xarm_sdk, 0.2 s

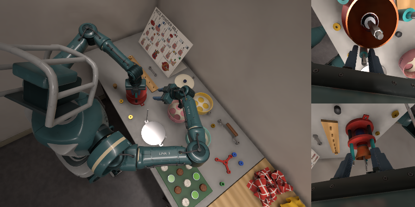R 448 -105 187, -19 68 -71, -96 -27 0, 52. L 380 5 146, 0 0 -100, 71 -70 0, 25. Base. Camera 54 -354 1020, 37 23 -90, 68 -73 9
right.set_servo_cartesian([448.4, -104.9, 186.5, -179.8, 44.9, -74.5])
right.set_gripper_position(402)
left.set_servo_cartesian([379.5, 4.7, 146.3, 179.9, -0.1, 45.5])
left.set_gripper_position(193)
base.move(0.0, 0.0, 0.0)

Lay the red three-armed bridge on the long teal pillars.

right.set_servo_cartesian([448.4, -104.9, 186.6, -179.8, 44.9, -74.5])
left.set_servo_cartesian([379.5, 4.7, 160.2, 179.8, -0.2, 45.5])
base.move(-0.1, 0.2, 0.0)
